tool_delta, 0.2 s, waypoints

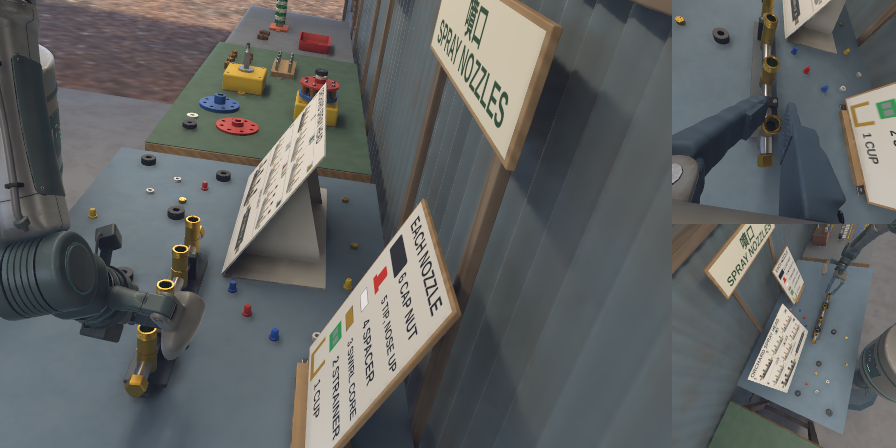R -158 524 626, 25 69 68, 96 -10 -25, 21. Base. Camera 1460, 8 48 87, 99 -16 0

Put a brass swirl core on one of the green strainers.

R512502491 B500500500
